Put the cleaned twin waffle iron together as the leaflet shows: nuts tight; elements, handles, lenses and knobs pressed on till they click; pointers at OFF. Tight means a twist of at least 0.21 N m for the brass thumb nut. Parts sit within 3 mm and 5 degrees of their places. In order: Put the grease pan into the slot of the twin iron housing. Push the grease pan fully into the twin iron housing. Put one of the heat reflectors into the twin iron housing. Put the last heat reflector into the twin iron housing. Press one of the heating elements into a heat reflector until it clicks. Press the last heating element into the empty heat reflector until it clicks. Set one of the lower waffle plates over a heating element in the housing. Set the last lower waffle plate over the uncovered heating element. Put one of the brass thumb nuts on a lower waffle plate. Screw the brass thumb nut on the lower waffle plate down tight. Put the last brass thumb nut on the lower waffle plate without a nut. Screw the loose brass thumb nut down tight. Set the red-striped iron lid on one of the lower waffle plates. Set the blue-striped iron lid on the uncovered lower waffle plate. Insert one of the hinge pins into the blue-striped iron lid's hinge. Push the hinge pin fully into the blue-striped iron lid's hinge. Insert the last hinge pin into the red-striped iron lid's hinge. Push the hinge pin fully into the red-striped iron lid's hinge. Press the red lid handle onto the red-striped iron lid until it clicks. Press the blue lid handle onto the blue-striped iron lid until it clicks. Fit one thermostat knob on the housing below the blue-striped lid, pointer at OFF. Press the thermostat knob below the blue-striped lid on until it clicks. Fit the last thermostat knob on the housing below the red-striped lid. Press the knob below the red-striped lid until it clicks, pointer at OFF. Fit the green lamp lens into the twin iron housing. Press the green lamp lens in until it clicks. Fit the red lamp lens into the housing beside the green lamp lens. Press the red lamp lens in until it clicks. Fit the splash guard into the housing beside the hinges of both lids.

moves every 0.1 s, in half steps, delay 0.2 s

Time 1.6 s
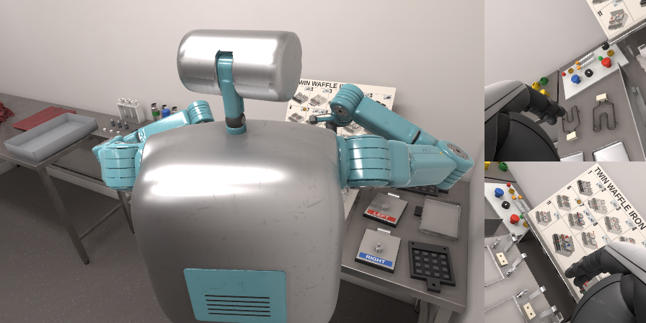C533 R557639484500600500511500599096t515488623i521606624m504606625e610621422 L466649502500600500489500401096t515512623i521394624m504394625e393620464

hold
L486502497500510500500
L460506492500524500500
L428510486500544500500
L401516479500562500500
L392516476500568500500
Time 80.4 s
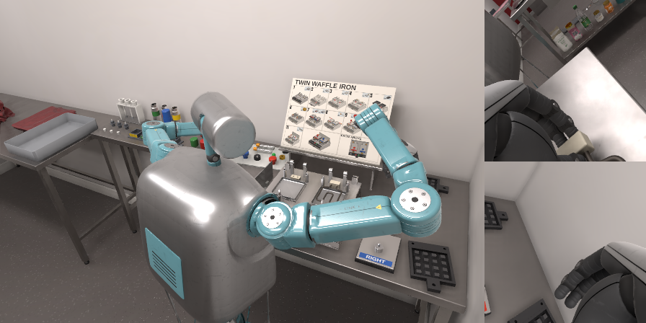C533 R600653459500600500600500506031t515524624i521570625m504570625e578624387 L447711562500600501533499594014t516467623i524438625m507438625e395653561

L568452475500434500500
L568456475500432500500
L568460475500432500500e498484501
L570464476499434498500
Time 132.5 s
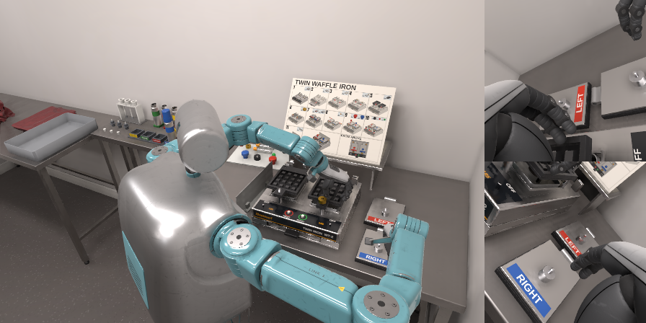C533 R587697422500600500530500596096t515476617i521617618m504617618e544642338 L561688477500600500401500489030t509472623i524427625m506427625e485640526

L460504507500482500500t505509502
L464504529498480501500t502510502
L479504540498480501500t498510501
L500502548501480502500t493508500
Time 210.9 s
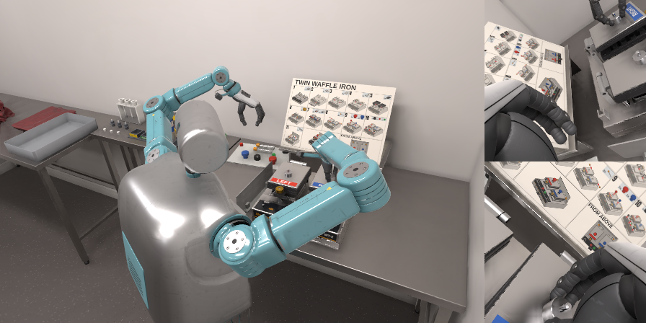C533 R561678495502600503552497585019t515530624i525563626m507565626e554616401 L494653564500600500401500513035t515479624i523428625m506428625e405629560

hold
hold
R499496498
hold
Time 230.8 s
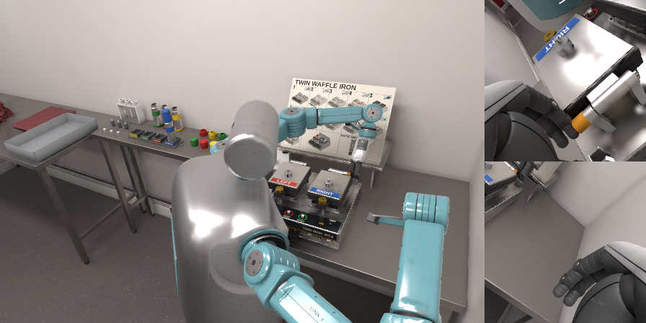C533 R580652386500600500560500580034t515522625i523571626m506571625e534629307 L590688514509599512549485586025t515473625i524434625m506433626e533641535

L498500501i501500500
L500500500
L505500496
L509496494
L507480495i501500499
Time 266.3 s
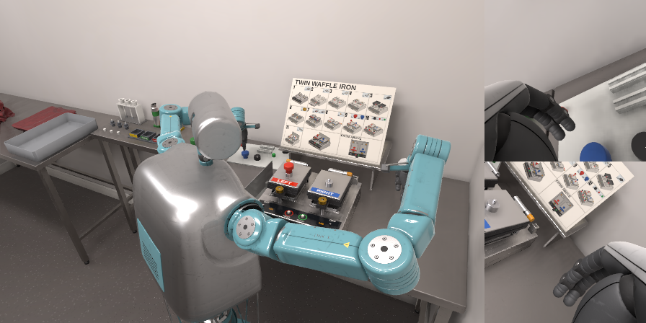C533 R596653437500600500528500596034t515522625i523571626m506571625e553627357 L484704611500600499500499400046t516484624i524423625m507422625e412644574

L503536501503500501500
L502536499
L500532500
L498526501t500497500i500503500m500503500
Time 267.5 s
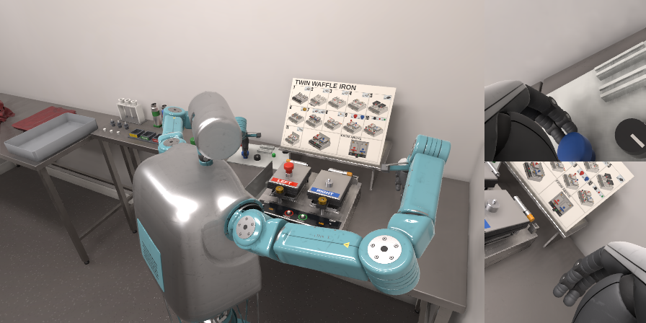C533 R596653437500600500528500596034t515522625i523571626m506571625e553627357 L484715611499600500500500400029t516474624i524430625m506429625e414647574

L504462494i497520494
L516444474500504500500
L531430453500508500500t504465485
L547428430500510500500e527474504
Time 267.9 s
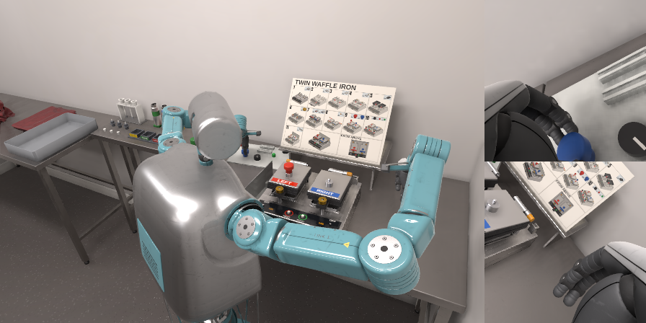C533 R596653437500600500528500596034t515522625i523571626m506571625e553627357 L485710610499600500500500400027t516474624i524432625m505431625e414645574

L558432414500510500500e541472505
L564440406498512501500e560476504
L567446402498512501500e565470502
L567450402500512500500
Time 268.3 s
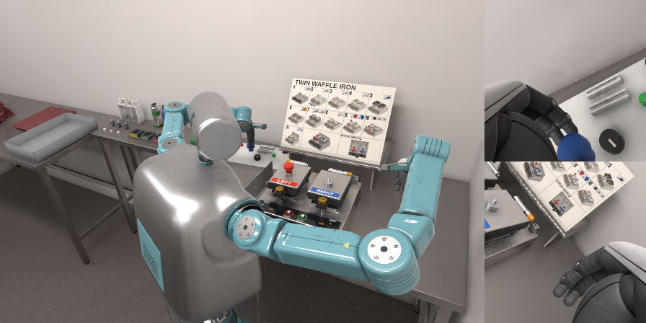C533 R596653437500600500528500596034t515522625i523571626m506571625e553627357 L495695594500600500492500400027t516473624i524431625m505431625e422640575

L568452400500514500500t503466485i498519494
L569458397498514501500
L569460397498514501500e594468478
L569462397500514500500e593458469
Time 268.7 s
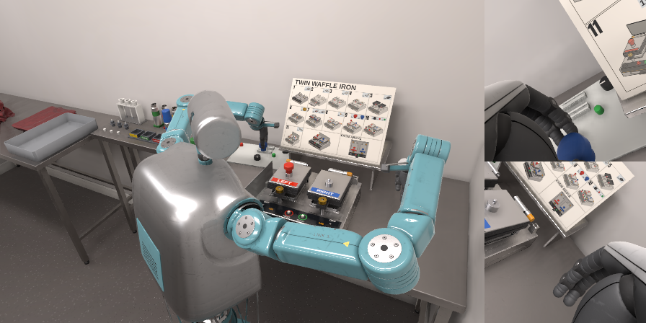C533 R596653437500600500528500596034t515522625i523571626m506571625e553626357 L510684572500600500482500402027t516473624i524431625m505431625e440634574

Re500504500 L569464397500514500500e591450459
L569466397498512501500e589444447
L571466397499512498500e587446437
L570470395499514498500e582462435
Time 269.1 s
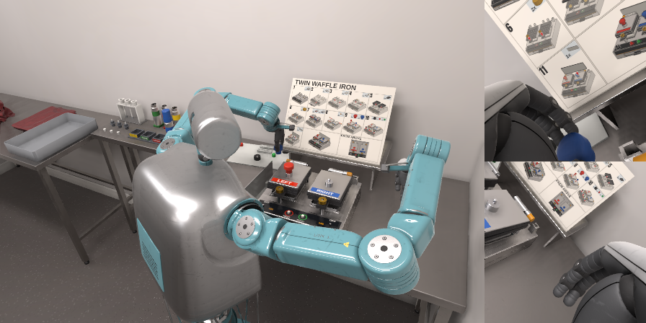C533 R596653437500600500528500596034t515522625i523571626m506571625e553626357 L524676550499600500473500404027t516473624i525432625m505431625e460624565

L568474395500514500500e580466425
L571476397500514500500e573464417
L572478394499514498500e567472413
L571482392499514498500t502466486
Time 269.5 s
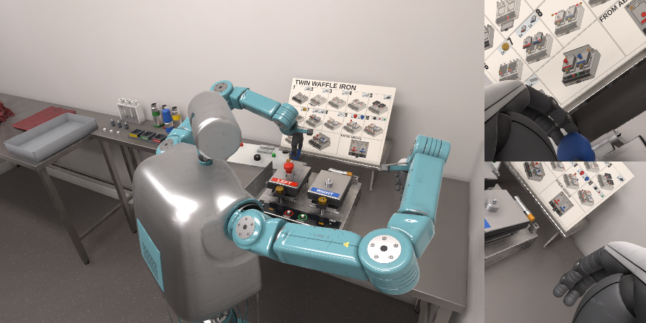C533 R596653437500600500528500596034t515522625i523571626m506571625e553626357 L539670527499600501464500407027t516473624i525432625m505431625e477615548

L570488395500514500500
L562500407500514500500
L551510422499512498500
L533516453t503467487i497517494m501518492
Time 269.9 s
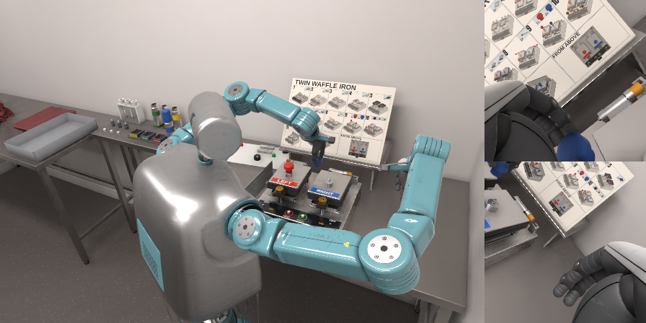C533 R596653437500600500528500596034t515522625i523571626m506571625e553626357 L555666504499600501454500411027t515473624i525432625m505431625e490615529

L515518479499504498500
L504512494
hold
hold
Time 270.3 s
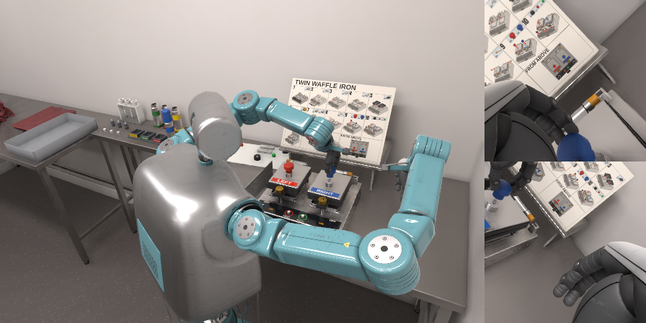C533 R596653437500600500528500596034t515522625i523571626m506571625e553626357 L560670495499600500450500413027t515474624i525432625m507431625e494618523

hold
L498502501
L496506501499500498500
L496508501
L498510501
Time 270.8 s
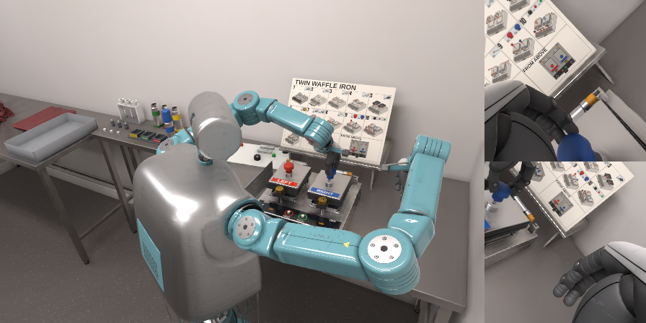C533 R596653437500600500528500596034t515522625i523571626m506571625e553626357 L560670495500600500450500414027t514474624i525432625m507431625e494618523

L500510500e507516502
L500512500t505466487m499518493e506518504
L500512500e504516505
L500512500e507518502
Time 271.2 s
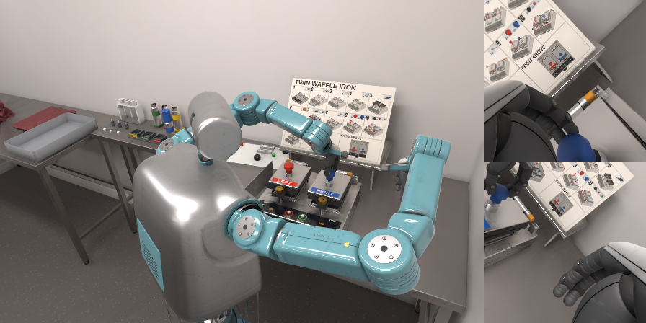C533 R596653437500600500528500596034t515522625i523571626m506571625e553626357 L560672495501600500450500413027t514474624i525432625m507430625e494621524

L500512500
L500512500
L499512498
L499516498t505465486
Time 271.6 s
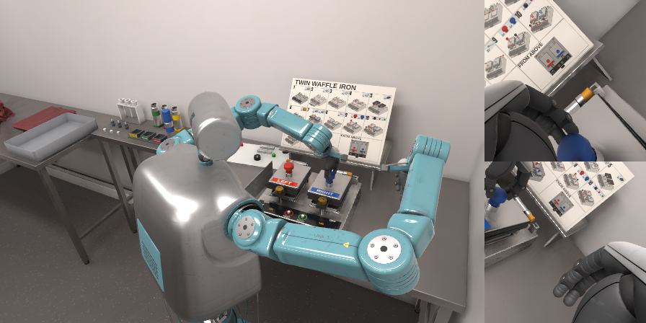C533 R596653437500600500528500596034t515522625i523571626m506571625e553627357 L560675495501600500450500413028t515474624i525432625m507431625e495624525

L500520500
L500524500t506464485i496518494
L500528500t505464485i497517495m498518493
L500534500
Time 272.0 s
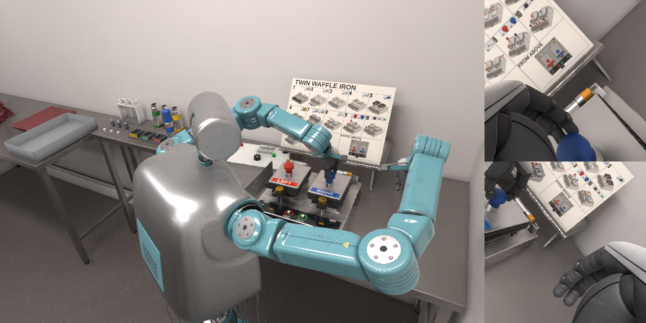C533 R595652437500600500528500596034t515522625i523571626m506571625e553627357 L560675495501600500450501413028t515474624i525432625m507431625e495624525

L500536500
L500540500
L503502503500500500500
L503502501499500503500
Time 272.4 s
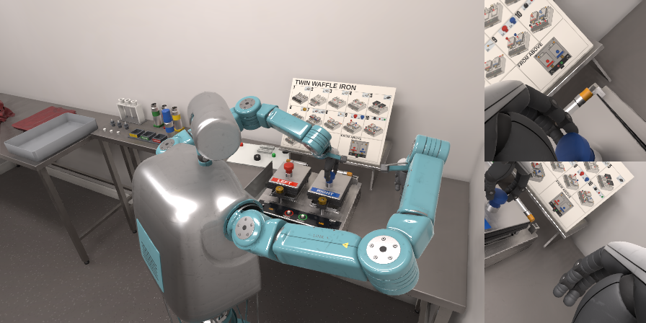C533 R595652436501600500528500596034t515522625i523571626m506571625e553627357 L560675495502600500450501413027t514474624i524432625m505431624e495624525

hold
hold
R500500500
hold
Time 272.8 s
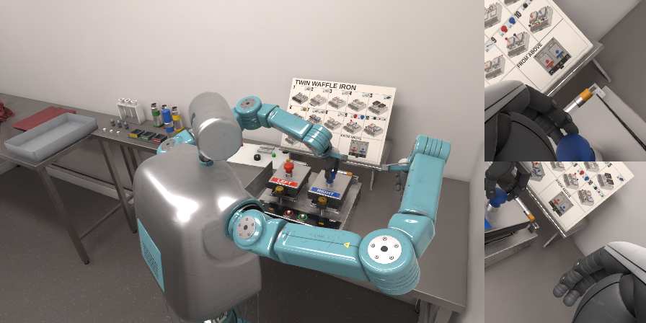C533 R595653437500600500528500596034t515522625i523571626m506571625e553627357 L560675495502600500450501413027t514474624i525432625m505431625e495624525

L500500500500500500500
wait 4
Lt502479494i498510498m500510497
Lt500498500i500501500m500501500
Lt500501500i500499500m500499500
Lt500501500i500499500m500499500
Lt500501500i500498500m500498500
Lt500502500i500498500m500498500
